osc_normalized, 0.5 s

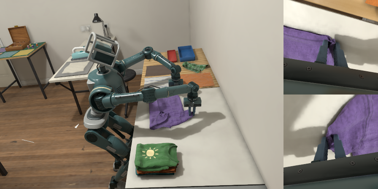R 611 -151 15, -6 0 -100, -100 -1 6, 15. L 521 131 14, -8 -1 -100, 100 1 -8, 15. Base. Camera 475 -1387 950, -13 85 -51, 99 6 -14

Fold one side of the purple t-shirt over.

[-0.041, -0.001, -0.004, 0.010, -0.002, 0.001, 0.89, -0.039, -0.001, 0.003, 0.002, 0.012, 0.000, 0.91, 0.000, 0.000, 0.000]
